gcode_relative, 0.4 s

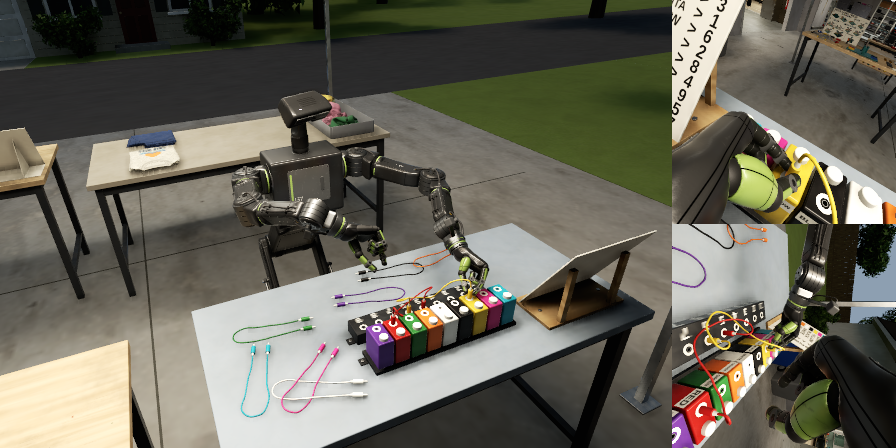R 687 -15 251, 65 26 -72, -38 93 0, 12, tips 15 28 124, 15 66 125, 7 43 74, -10 40 66, -22 39 59. L 754 250 119, 58 -56 -59, -70 -72 -1, 0, tips 18 -36 124, 16 -56 125, 7 -45 63, -10 -43 56, -22 -41 51. Base. Camera 1576 -480 935, -81 32 -49, 39 92 -4

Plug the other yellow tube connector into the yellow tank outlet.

T1 G91 G1 X0.6 Y0.2 Z-0.5 A0.0 B0.0 C0.0 S11.5
T2 G91 G1 X1.6 Y-1.1 Z12.6
T2 M100 (thumb) -1.2 31.1 13.7
T2 M100 (index) -6.1 -29.6 14.5
